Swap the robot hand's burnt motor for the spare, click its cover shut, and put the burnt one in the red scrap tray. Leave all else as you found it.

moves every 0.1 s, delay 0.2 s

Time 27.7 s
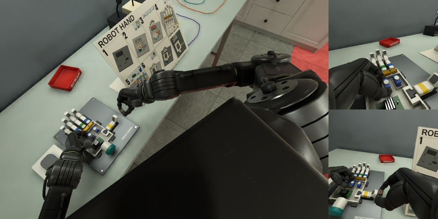C562 R468624316459584464433500574009t513524604i513555605m505538553r491536547l482535543e576588327 L433646301529582550584503446009t513476604i514445605m505462552r491465547l482465543e430617191

Lt501495499i500505499
Lt500499500i499500500
Lt500501500i500499500
Lt500502500i500498500
Lt500502500i501498500
Lt500502500i500497500
Li500496500
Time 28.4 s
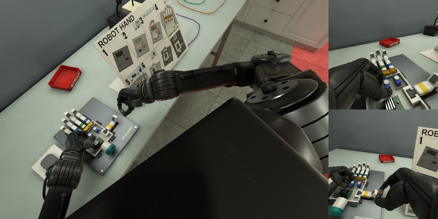C562 R468624316459584464433500574009t513524604i513555605m505538553r491536547l482535543e576588327 L433646301529582550584503446012t513477605i514444605m505462552r491465547l482465543e430617191

hold
Li500495501
hold
L500499499i500495501
L501499499i499495500
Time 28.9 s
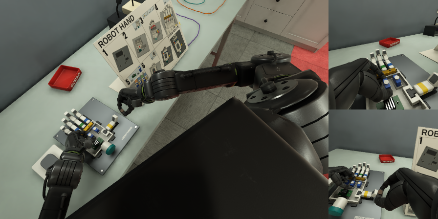C562 R468624316459584464433500574009t513524604i513555605m505538553r491536547l482535543e576588327 L433646301529582550584503446014t513479604i514443605m505462552r491465547l482465543e430617191

L501496499t500505500i499490500m500500502r500500501l500500501
L501490499t500511500i499482499m500500505r500500503l500501503
L498479497t500516500i499474498m500500506r500501503e490496501
L493468494t499523499i499468496m500500505r500501505l501501504
L481467485t499525498i499467494m500500504l500500503
